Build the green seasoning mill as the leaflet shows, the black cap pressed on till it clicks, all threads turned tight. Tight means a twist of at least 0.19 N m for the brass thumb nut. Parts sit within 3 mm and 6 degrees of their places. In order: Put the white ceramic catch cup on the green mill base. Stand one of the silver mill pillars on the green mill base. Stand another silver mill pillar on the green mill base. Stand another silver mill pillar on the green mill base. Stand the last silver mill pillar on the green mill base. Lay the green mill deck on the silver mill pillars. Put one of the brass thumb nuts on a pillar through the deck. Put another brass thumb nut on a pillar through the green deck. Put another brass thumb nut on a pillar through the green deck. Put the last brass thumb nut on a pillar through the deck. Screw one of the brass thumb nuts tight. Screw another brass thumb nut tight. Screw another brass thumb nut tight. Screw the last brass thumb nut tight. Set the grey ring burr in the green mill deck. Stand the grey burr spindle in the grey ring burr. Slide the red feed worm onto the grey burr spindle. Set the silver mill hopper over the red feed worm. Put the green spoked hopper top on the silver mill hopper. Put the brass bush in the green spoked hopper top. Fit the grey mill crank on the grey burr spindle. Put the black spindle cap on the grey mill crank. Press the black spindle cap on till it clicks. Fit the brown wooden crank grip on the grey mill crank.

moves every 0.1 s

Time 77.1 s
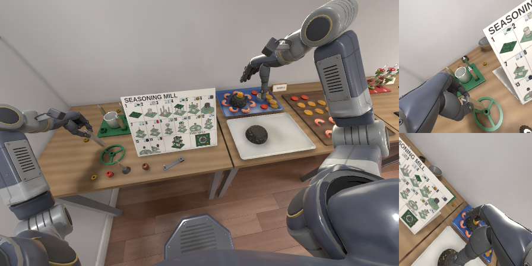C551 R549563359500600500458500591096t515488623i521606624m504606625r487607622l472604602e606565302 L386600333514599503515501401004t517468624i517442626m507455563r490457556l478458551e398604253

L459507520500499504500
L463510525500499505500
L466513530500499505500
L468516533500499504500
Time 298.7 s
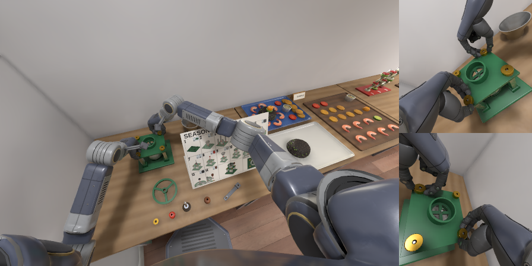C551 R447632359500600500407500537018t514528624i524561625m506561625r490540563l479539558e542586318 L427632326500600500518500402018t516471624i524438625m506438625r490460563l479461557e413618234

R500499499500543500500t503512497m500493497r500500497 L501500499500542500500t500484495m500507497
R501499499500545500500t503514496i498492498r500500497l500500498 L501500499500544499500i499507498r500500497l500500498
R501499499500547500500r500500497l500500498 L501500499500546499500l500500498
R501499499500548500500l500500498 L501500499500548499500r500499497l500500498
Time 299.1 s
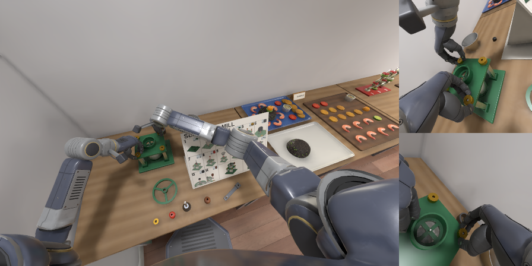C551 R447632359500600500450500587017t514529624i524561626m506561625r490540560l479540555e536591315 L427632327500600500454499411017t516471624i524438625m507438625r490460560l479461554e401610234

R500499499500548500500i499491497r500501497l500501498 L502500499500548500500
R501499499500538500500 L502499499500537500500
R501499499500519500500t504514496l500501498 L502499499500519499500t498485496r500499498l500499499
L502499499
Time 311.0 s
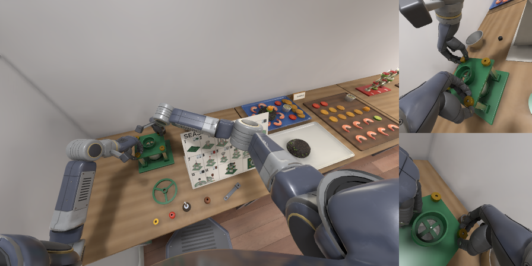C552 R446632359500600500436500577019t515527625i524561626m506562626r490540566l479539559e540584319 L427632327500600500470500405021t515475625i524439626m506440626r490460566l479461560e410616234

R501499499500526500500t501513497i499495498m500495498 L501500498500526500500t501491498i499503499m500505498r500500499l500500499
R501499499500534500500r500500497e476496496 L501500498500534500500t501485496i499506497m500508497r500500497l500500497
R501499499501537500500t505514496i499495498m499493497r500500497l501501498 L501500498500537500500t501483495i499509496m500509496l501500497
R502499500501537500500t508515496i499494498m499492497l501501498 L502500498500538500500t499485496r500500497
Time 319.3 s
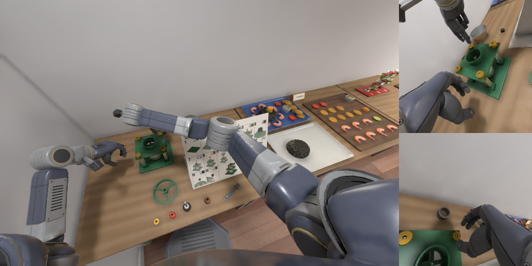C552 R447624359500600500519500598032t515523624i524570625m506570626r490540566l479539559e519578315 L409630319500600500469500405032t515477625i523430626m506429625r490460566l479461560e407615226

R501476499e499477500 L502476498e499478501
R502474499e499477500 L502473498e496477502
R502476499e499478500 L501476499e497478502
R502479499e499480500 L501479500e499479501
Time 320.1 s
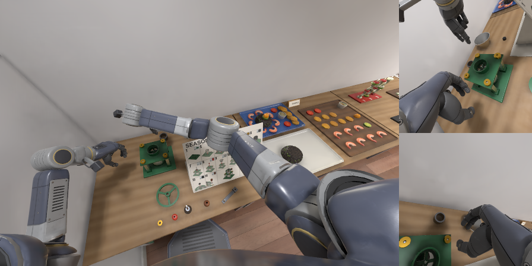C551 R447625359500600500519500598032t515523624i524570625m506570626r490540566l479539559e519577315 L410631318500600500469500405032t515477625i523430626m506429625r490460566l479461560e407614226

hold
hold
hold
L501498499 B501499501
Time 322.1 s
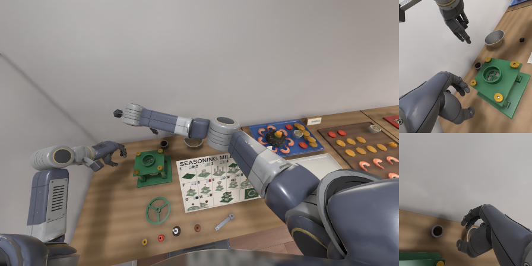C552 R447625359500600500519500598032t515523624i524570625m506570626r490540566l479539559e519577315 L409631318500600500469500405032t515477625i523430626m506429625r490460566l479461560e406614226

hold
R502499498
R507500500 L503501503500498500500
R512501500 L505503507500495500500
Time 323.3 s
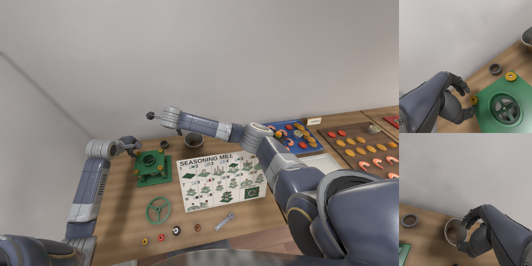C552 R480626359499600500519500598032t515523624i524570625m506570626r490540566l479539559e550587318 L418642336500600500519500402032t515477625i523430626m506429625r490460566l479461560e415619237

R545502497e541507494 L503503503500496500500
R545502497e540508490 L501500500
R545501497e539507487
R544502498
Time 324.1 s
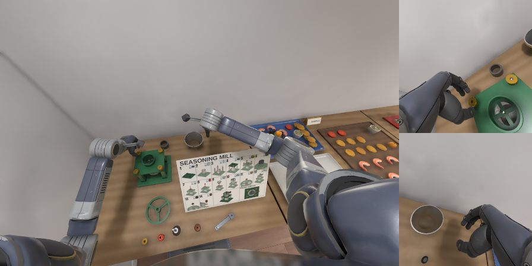C551 R512628358499600500519500598032t515523624i524570625m506570626r490540566l479539559e580594307 L419642337500600500520500402032t515477625i523430626m506429625r490460566l479461560e415619238

R508500499
hold
hold
hold
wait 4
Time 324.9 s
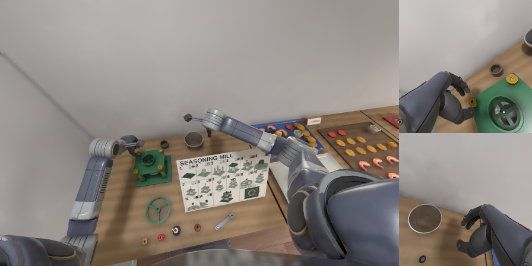C551 R514628358500600500519500598032t515523624i524570625m506570626r490540566l479539559e582593307 L419642337500600500520500402032t515477625i523430626m506429625r490460566l479461560e415619238

L500503499
L500507499
L500511500
R500499499 L500512500
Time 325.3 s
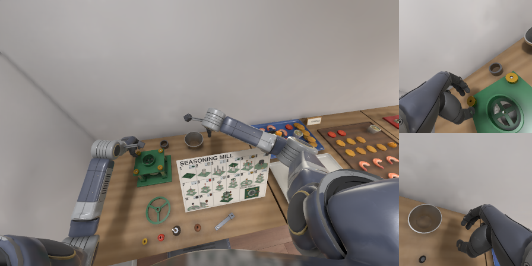C551 R514628358500600500519500598032t515523624i524570625m506570626r490540566l479539559e583593307 L418645337500600500520500402032t515477625i523430626m506429625r490460566l479461560e416620238

L500510499500499501500
L500506499
L501503499500500500500
hold
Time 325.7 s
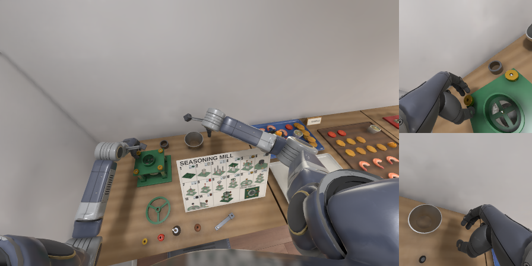C551 R514628358500600500519500598032t515523624i524570625m506570626r490540566l479539559e582593307 L418649337500600500521500402032t515477625i523430626m506429625r490460566l479461560e418620237

hold
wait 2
Lt500495500i500505500m500504501
Lt500494500i500506500m500504501
Lt500494500i500506500m500505500
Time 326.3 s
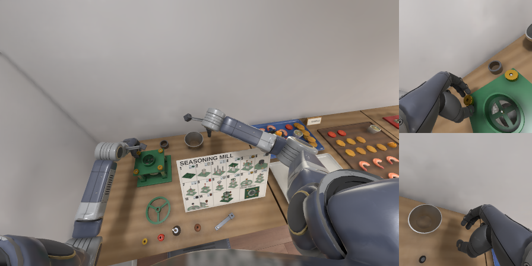C551 R514628358500600500519500598032t515523624i524570625m506570626r490540566l479539559e582593307 L418649337500600500521500402026t515474625i523433626m506432626r490460566l479461560e418620237

L500499499500501500500t500495500i500506500m500506500
Lt500500499i500506500m500506500
L500499499500502500500i500502500m500506500e495497500
L501499499500508500500t500497499i500503499m500501499e491495499
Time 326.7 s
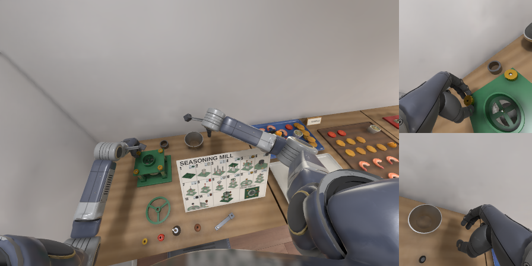C551 R514628358500600500519500598032t515523624i524570625m506570626r490540566l479539559e582593307 L418649337500600500518500402020t515473624i524437626m506438626r490460566l479461560e417620237

L501500498500517499500t501490498i499505498m500503498r500500499l500500499
L501500498500530499500t501484496i499508497m500505497r500500497l500500497
L501499498500541500500t501486497i499507498l501500497
L500499498500545500500i499508498r500500497
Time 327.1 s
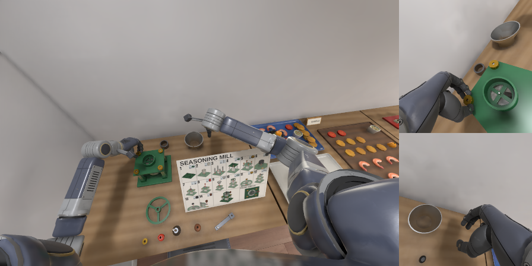C551 R514628358500600500519500598032t515523624i524570625m506570626r490540566l479539559e582593307 L418649337500600499477499403018t515470624i524438626m506438625r490460563l479461557e408615237

L500499499500547500500t501486496i499509497m500507497r500500497l501499497
L501499499501547499500t501484496i498510497m500508497
L501499499501547499500i498511497r500500497
L501499499500547500500t500484495i498510497r500500497l500500498
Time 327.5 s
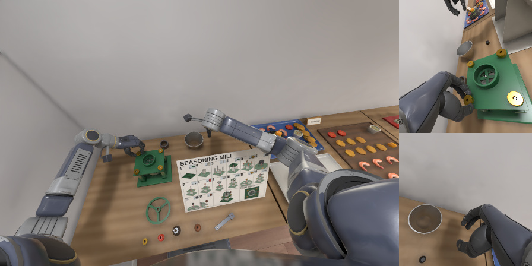C551 R514628358500600500519500598032t515523624i524570625m506570626r490540566l479539559e583593307 L418649337500600500420500440017t516470625i524438626m506438625r491460560l480460555e397604248

L501499499500547500500l500500498
L501499498500547500500e498471547
L501499498500547500500r499499498l500499498
L501499499500547500500
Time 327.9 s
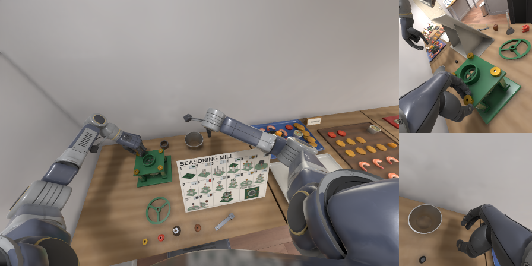C552 R514628358500600500519500598032t515523624i524570625m506570626r490540566l479539559e583593307 L419649337500600500400500507017t515470624i524438626m506438625r491460558l479460552e395593267

L501499499501543500500
L501499498501526500500
L501498498500509500500r500498499l500499499
hold
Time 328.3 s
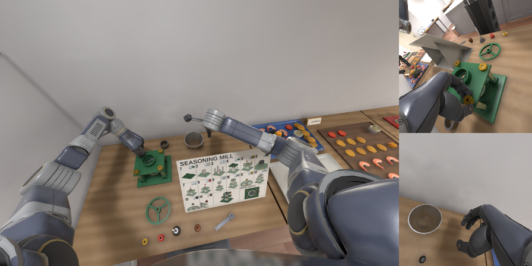C552 R514628358500600500519500598032t515523624i524570625m506570626r490540566l479539559e583593306 L419649337500600500412500547017t515470624i524438626m506438625r490458556l478459551e400587278

hold
Lt501487497i499507498m500506498
Lt500496499i500503499m500502499
Lt500501500i500499500m500499500r500501500
L501499498500498500500t500502500i500498500m500498500
L500499498500492500500t500503500i499496500m500497500
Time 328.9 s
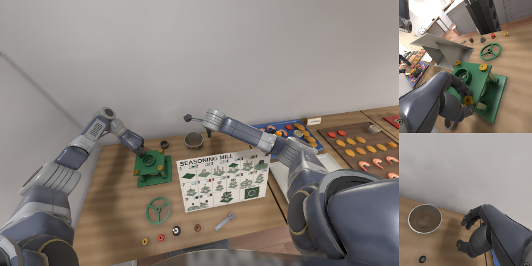C552 R514628358500600500519500598032t515523624i524570625m506570626r490540566l479539559e583593306 L419649337500600500410500544022t515473625i524437626m507436626r490458556l478458551e400587278

L500499499500483500500t500504500i500495500m500496500e492505487
L500499499501469500500t500504500i500494500m500494500r500502503l500501501
L500500499500457500500t500502500m500496500r500501506l500502505
L500500498500452500500r500501505l500501504e491525454
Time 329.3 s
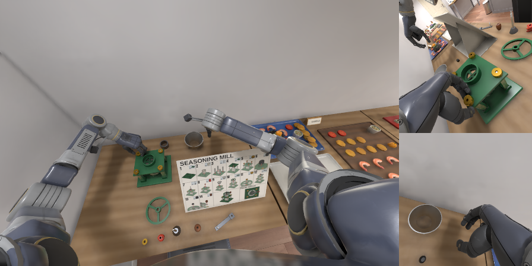C552 R514628358500600500519500598032t515523624i524570625m506570626r490540566l479539559e583593307 L419649337500600500400500494031t515477625i524430626m507431626r490460560l478460553e395593266

L501499498500451500500t500499500l501501506
L501499499500451500500r500499504
L501499500500451500500l501501504
L502499500500451500500l500500502e515523464
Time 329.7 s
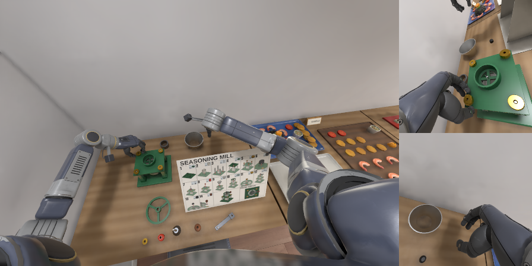C551 R514628358500600500519500598032t515523624i524570625m506570626r490540566l479539559e583593307 L418649337500600500430500428030t515476625i524430626m507431626r490459564l479461559e397605246

L502499499500451500500r500500502
L501499499500451500500l500500501
L501499499500451500500r500501501
L500500499500451500500
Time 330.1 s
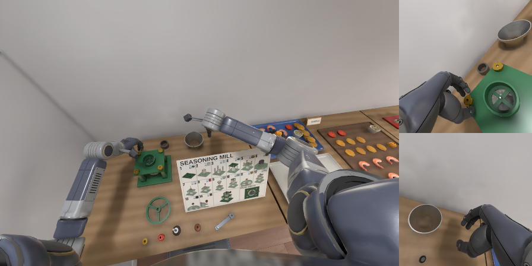C551 R514628358500600500519500598032t515523624i524570625m506570626r490540566l479539559e583593307 L419649337500600500488500401030t515476625i524430626m507431626r490459566l479461560e408615236

L500500499500451501500
L500500499499451501500
L500501499499451500500e513503523
L500501498499451501500
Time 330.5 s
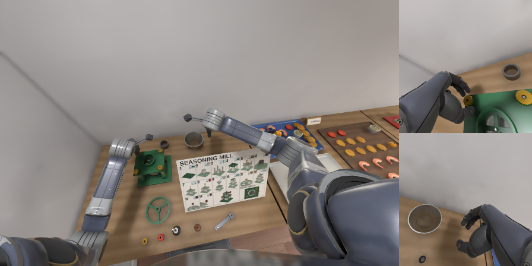C551 R514628358500600500519500598032t515523624i524570625m506570626r490540566l479539559e582593307 L418649337501600501565500424030t515476625i524430626m507431626r490460566l479461560e420621241

L499501498499451501500
L499500499499450501500e501489545
L500499499499454501500
L501498499500471501500
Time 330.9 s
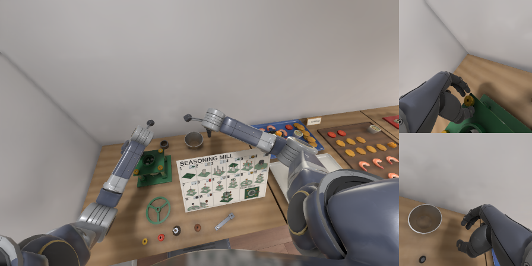C551 R514628358500600500519500598032t515523624i524570625m506570626r490540566l479539559e582593307 L418649337500600500597500477030t515476625i524430626m507431626r490460566l479461560e421618258

L501499499500490500500
hold
hold
hold
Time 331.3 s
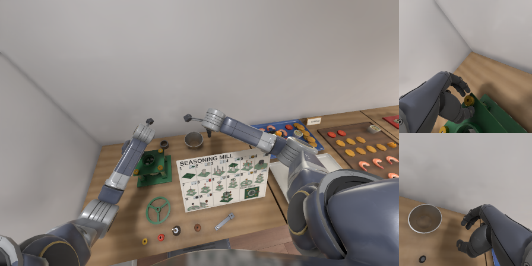C551 R514628358500600500519500598032t515523624i524570625m506570626r490540566l479539559e582593307 L418649337500600500599500486030t515476625i524430626m507431626r490460566l479461560e422617260

L501500499
L501501500
hold
hold
hold
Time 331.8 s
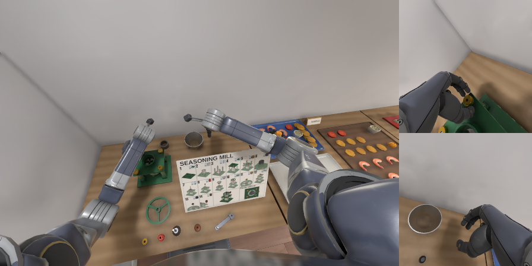C552 R514628358500600500519500598032t515523624i524570625m506570626r490540566l479539559e582593307 L418649337500600500599500486030t515476625i524430626m507431626r490460566l479461560e422617260

L499499498t500494500i500507500m500506500
hold
Lt500494500i500507500m500506500
L500500498t500500499i499508499m500506499
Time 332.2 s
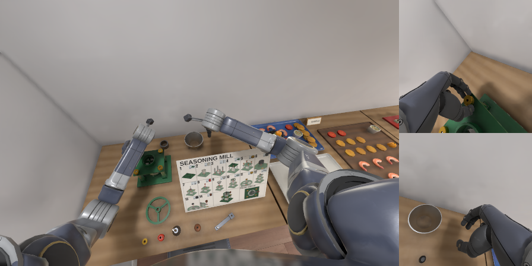C551 R514628358500600500519500598032t515523624i524570625m506570626r490540566l479539559e582593307 L418649337500600500599500486021t515472625i524436626m507436626r490460566l479461560e422617260

L499500498i499508499m500506499
L499500499500502500500t500494499i499504499m500502499
L500500499500509500500t501486497i499504498m499503498r500500498l500500498
L501500498500517500500t501479495i499505498m499504498r500500497
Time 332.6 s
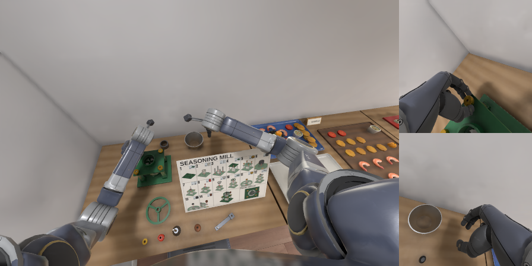C552 R514628358500600500519500598032t515523624i524570625m506570626r490540566l479539559e582593307 L418649337500600500597500476018t515472625i524439626m506439625r490460565l479461559e422617258

L500500498500530500500t501480494i499508497m500506497l501500497e493506475
L499500499500543500500r500500497l501499497
L499500499500548499500t500483495m500507497r500500497
L500499499500549499500r500500497l500500498e496504467
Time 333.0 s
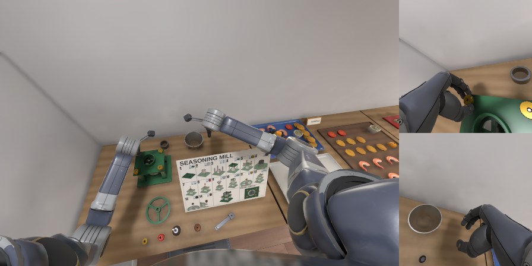C551 R514628358500600500519500598032t515523624i524570625m506570626r490540566l479539559e582593307 L418649337501600499565499424017t516470624i525438626m506438625r490460561l479460556e420621245

L500500499500549500500r500500497l500500498
L500500499501549500500e480493482
L500499499501549500500r500499497l500499498
L500499499500549500500
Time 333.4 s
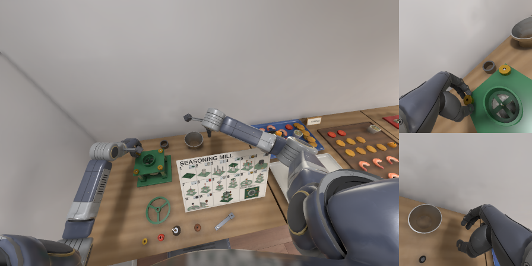C551 R514628358500600500519500598032t515523624i524570625m506570626r490540566l479539559e582593307 L418649337499600499496499400017t515470624i525438626m506438625r491459558l479460553e413618236

L500500499500550499500
L500500499500550499500r499499499l500499498
L500499498500549499500
L500499499500549499500
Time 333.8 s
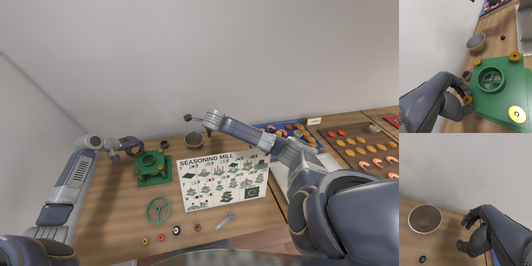C551 R514628358500600500519500598032t515523624i524570625m506570626r490540566l479539559e582593307 L418649337499600500430499429017t515470624i525438626m506438625r490458557l478459551e398607243

L500499499500549499500i498509497r500499499
L500499499500549499500
L500499499500549500500
L500499499500550500500e505470552
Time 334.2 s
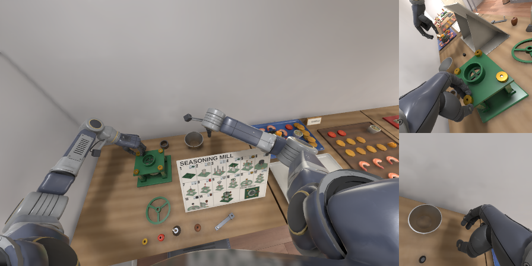C551 R514628358500600500519500598032t515523624i524570625m506570626r490540566l479539559e583593307 L418649337500600500401500486017t515470624i524438626m506438625r490458556l478458551e394596261

L500499499500549500500
L500499499500545500500
L501498499500528500500
L501498499500510500500
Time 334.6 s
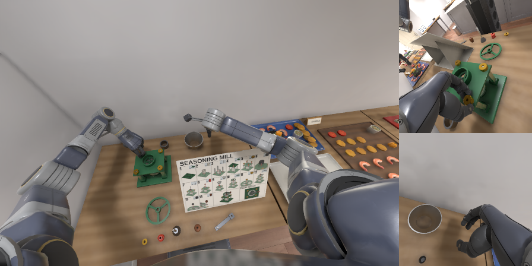C552 R514628358500600500519500598032t515523624i524570625m506570626r490540566l479539559e582593306 L418649337500600499411500545017t515470624i524438626m506438625r490458556l478458551e399587278

hold
hold
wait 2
L501498498
hold
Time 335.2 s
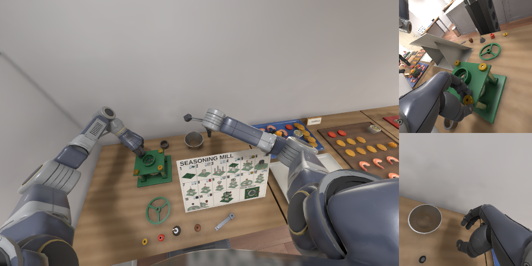C552 R514628358500600500519500598032t515523624i524570625m506570626r490540566l479539559e583593307 L418649337500600500411500546017t515470624i524438626m506438625r490458556l478458551e399586278

hold
L501497498t500488497i499507498m500505498
L501497498501500500500t500496499i499502499m500502499
Lt500501500i500499500m500499500
L501497499500499500500t500502500i500498500m500498500
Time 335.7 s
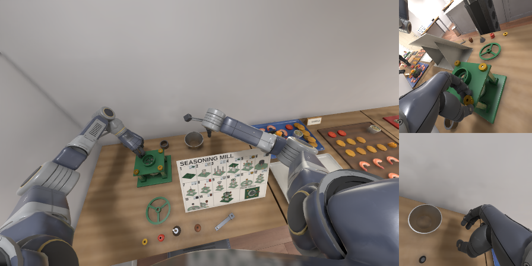C552 R514628358500600500519500598032t515523624i524570625m506570626r490540566l479539559e583593306 L419649337500600500411500546019t515472625i524437626m506437625r490458556l478458551e399587277

L501497499500492500500t500503500i500497500m500497500
L501499499500482500500t500504500i500496500m500496500e492505487
L501500498500469500500t500504500i500494500m500495500r500500503l500500503
L500500498500458500500t500502500r500501504l500501503
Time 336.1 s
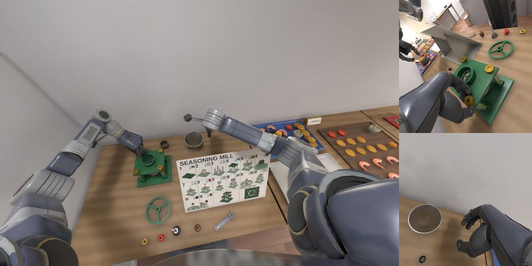C552 R514628358500600500519500598032t515523624i524570625m506570626r490540566l479539559e582593307 L419648337500600500402500521028t515476625i524433626m506433625r490458557l478458551e395590271

L500500498501452500500r500502507l501502506e491525454
L500499499500451500500i499499500l500501504
L501499499500451500500i499500500r500500504l500500503
L502500499500451500500r500500502l500500502
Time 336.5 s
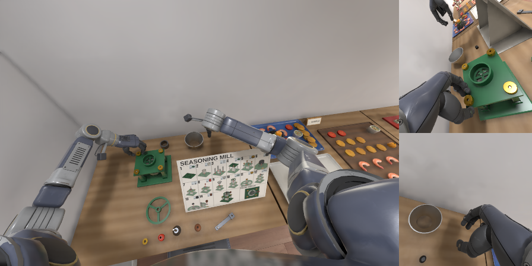C551 R514628358500600500519500598032t515523624i524570625m506570626r490540566l479539559e583593307 L419649337499600500413500450031t515476625i524430626m506431625r490460564l478460557e395601250

L502499499500451500500r500500502e513523464
L501499500500451500500
L501499500500451500500l500500501
L501499499500451500500r500500501
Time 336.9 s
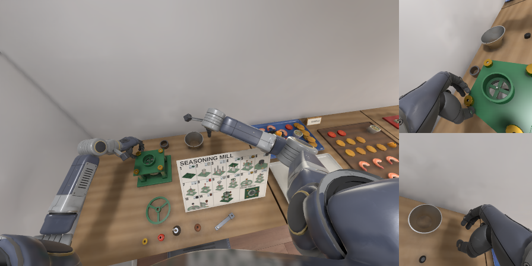C551 R514628358500600500519500598032t515523624i524570625m506570626r490540566l479539559e583593307 L419648337500600500470500405031t515476625i523430626m506431625r490460565l478460558e403612237

L501499499500451500500
L500500499500451500500l501501501
L500501499500451500500
L500501498499451501500e516505523
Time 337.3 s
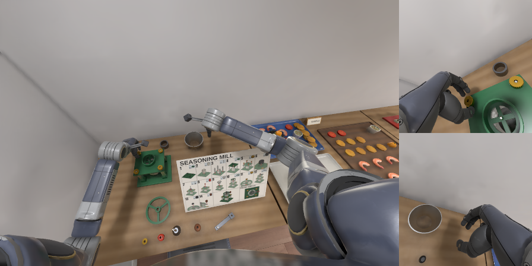C551 R514628358500600500519500598032t515523624i524570625m506570626r490540566l479539559e582593307 L418648338501600501542501409031t515476625i523430626m506431625r490460566l479461560e418620238

L500501498499451501500
L499500499499451501500
L500501499499451500500e501489546
L500500499499454500500
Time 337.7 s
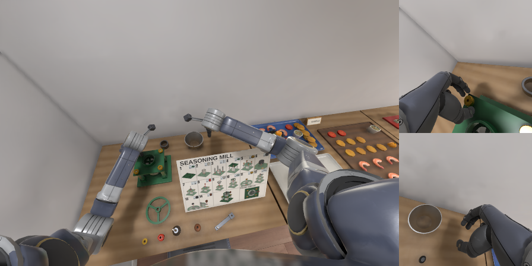C551 R514628358500600500519500598032t515523624i524570625m506570626r490540566l479539559e582593307 L418648337500600501588500452031t515476625i523430626m506431625r490460566l479461560e420619253

L501499498499471501500
hold
L500499498
L499499498500500500500
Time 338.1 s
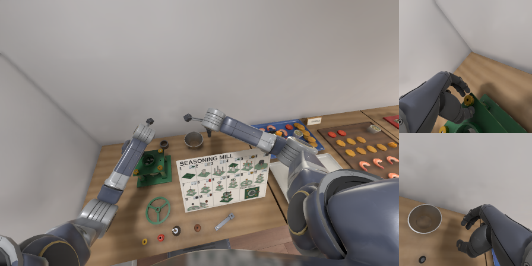C552 R514628358500600500519500598032t515523624i524570625m506570626r490540566l479539559e582593307 L418648337500600500599501486031t515476625i523430626m506431625r490460566l479461560e421616260

Lt500494500i500505500m500504500
L500501499i500506500m500505500
Lt500494500i500506500m500505500
L500501499500501499500t500499500i500506500m500505500
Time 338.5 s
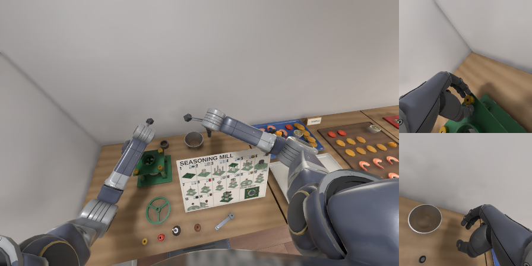C551 R514628358500600500519500598032t515523624i524570625m506570626r490540566l479539559e582593307 L418648337500600500599500486022t515472625i523435626m506435625r490460566l479461560e421617260

L499501499i500506500m500505500
L499501498t501497499i500502499m500501499
L500501498499501500500t501490498i500503499m500502499r500500499l500500499
L501501499499508500500t501483496i499505498m500503498r500500497l500500497
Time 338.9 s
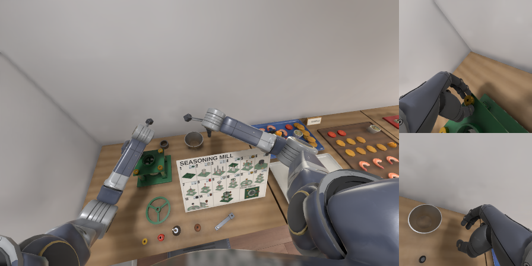C551 R514628358500600500519500598032t515523624i524570625m506570626r490540566l479539559e582593307 L418649337500600500599500484020t515472625i524437626m506437625r490460566l479461560e421617260

L500500499500517500500t501481494i499508497m500506497l501500497
L499500499501531500500r500500497e494507472
L499501499501543500500t501483495i498510497m500507498r500500497l501499497
L499500499500548500500e496507461
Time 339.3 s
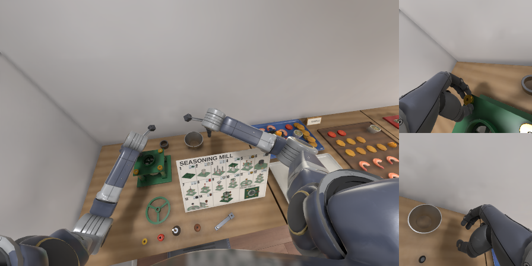C551 R514628358500600500519500598032t515523624i524570625m506570626r490540566l479539559e582593307 L418649337500600500587499451017t515470624i524438625m506438624r490460563l479461557e419620248

L500500499500549500500r500500497
L500500500501549499500r500500497l500500498e489499474
L500500500501549499500
L500500499501549500500r500499497l500500498
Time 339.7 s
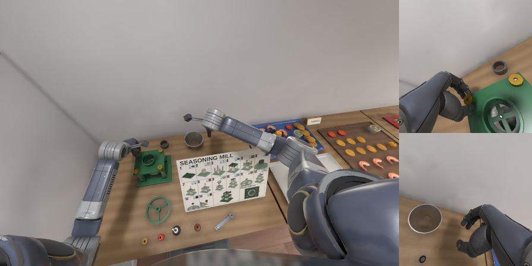C551 R514628358500600500519500598032t515523624i524570625m506570626r490540566l479539559e582593307 L418649337501600500523499403017t515470625i524438626m506438625r490460559l479460553e415619237

L500500499500549500500
L500500499500549500500
L500500499500549499500r499499499l500499499
L501500498500550499500
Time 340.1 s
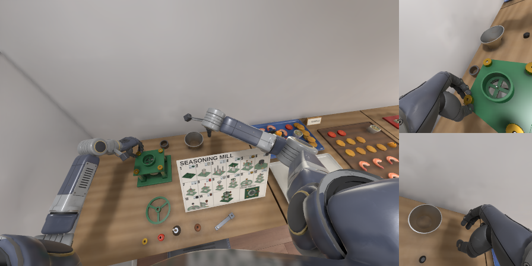C551 R514628358500600500519500598032t515523624i524570625m506570626r490540566l479539559e582593307 L418649337500600500460500408017t515470625i524437626m506438625r490459557l479460552e400609240

L501500499500550499500
L501500499500549499500r500499499l500499499e485472541
L501500498500549500500
L501500498500550500500
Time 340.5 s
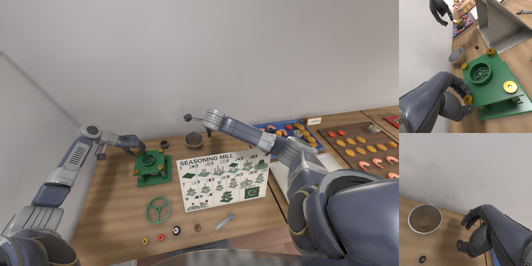C551 R514628358500600500519500598032t515523624i524570625m506570626r490540566l479539559e583593307 L418649337500600500405500467017t515470625i524437626m506438625r490458556l478458551e393598256

L501500498500550500500
L501500498500550500500e514472552
L501499498500546500500
L501499498500529500500
